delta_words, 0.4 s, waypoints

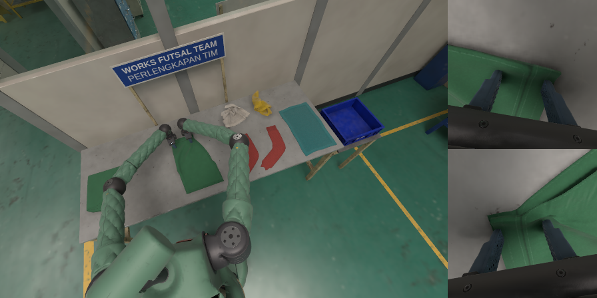R -401 1341 814, -1 100 0, 32 0 -95, 56. L -529 1341 770, 0 100 0, -33 0 95, 56. Base. Camera 2160, -8 88 46, 100 9 0

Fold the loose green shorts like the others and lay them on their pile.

R down 5 tipaway 0 open 1 L down 4 tipaway 0 open 1
